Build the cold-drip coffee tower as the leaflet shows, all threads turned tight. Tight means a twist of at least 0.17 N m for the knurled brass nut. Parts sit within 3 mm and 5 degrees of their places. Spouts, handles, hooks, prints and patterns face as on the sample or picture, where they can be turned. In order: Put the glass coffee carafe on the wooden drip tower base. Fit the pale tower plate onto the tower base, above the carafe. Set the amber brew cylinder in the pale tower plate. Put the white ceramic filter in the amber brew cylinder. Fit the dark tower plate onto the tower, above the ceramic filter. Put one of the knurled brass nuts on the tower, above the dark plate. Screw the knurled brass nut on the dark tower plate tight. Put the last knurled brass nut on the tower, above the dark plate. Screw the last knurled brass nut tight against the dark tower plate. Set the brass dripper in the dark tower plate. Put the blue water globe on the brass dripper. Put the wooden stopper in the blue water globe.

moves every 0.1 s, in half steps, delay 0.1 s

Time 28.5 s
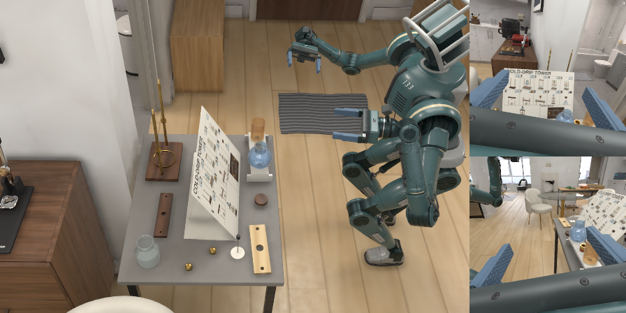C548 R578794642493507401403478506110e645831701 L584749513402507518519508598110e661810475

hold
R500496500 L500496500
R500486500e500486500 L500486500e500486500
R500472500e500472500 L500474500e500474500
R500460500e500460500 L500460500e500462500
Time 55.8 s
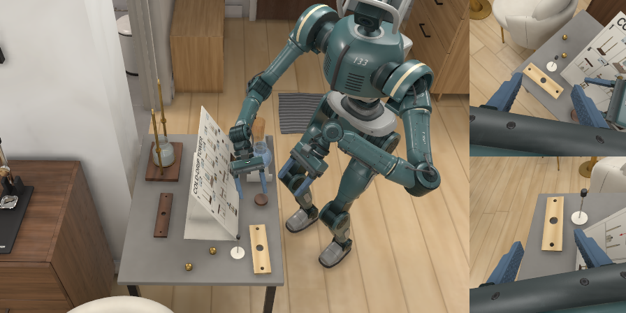C548 R525827499521565427404500472076e533799612 L550783477447577465444499583074e646765473

R516588468514524502500
R513572474511520503500
R509552481509514503500
R505532489507508501500
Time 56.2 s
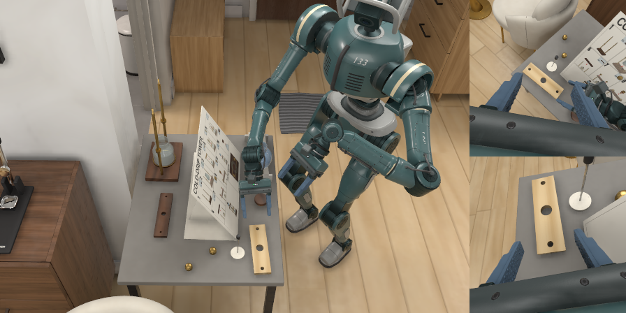C548 R529846492508572431401500488076e541800603 L550783477447577465444499583074e646765473

R503514494503504500500
hold
hold
hold
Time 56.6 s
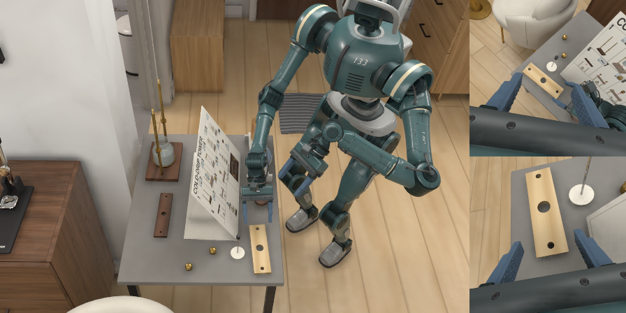C548 R529850491505574433400500492076e543800600 L550783477447577465444499583074e646765473

R500510500
R500522497501500501500
R501534493
R500540492
R500536492
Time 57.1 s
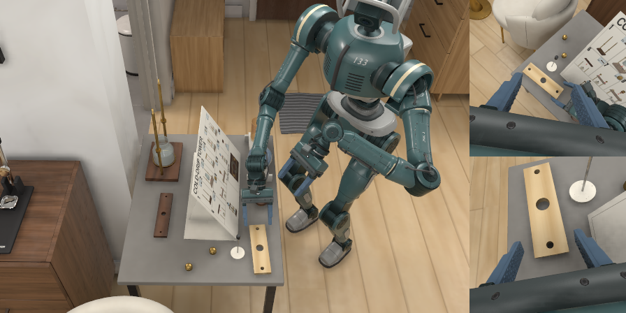C548 R529854490505575434400499492076e544800598 L550783477447577465444499583074e646765473

R500526494
R501514496
hold
hold
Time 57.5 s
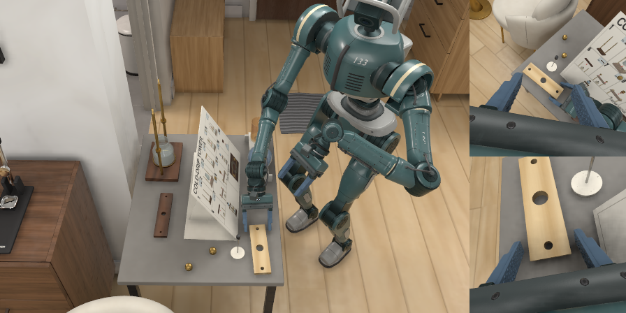C548 R530860489505575434400499492076e546798595 L550783477447577465444499583074e646765473

R500500500500502500460
R499500501500502500460
R500500500500500500460
R500500500500500500460
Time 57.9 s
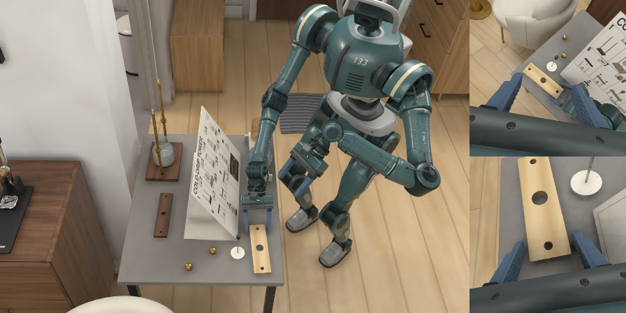C548 R530860489504575433400499493065e547799595 L550783477447577465444499583074e646765473

R500500500500500500460
R500500500500500500490
R500500500500500500490
R500500500500500500490
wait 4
R500488500
R499472501e497506509
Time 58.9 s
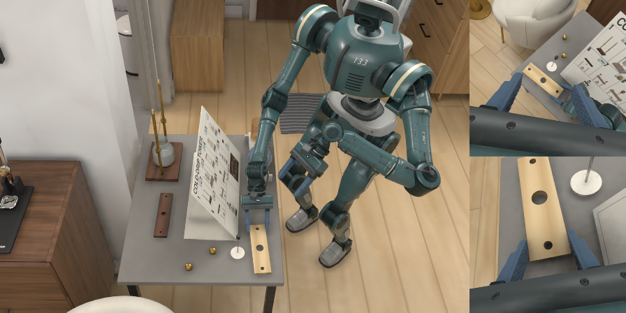C548 R530860489504575434400499493058e547799595 L550783477447577465444499583074e646765473

R494452503499496501500e489506517
R489436512499494501500
R475422526500488500500
R463418542500480500500
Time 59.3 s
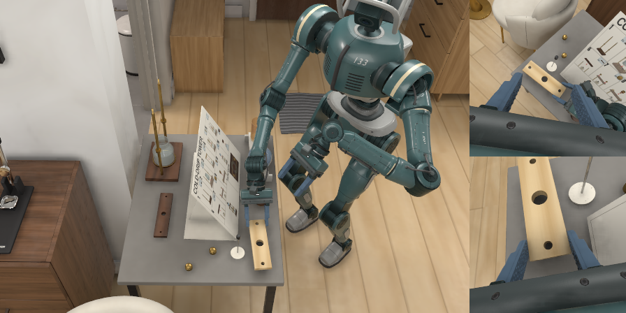C548 R529851490505575434400499491058e544800598 L550783477447577465444499583074e646765473

R455416551500476500500
R456416552499474499500
R453414552499474499500
R452416554500476500500
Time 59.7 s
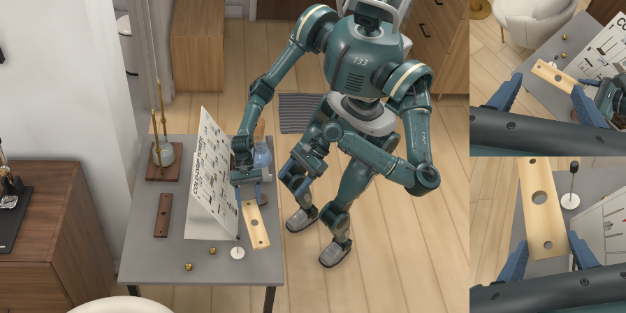C548 R520834500515575435403499475058e532796607 L550783477447577465444499583074e646765473

R449416554500478500500
R449418554501480499500e462468522
R448420555501484499500
R448422558500486500500
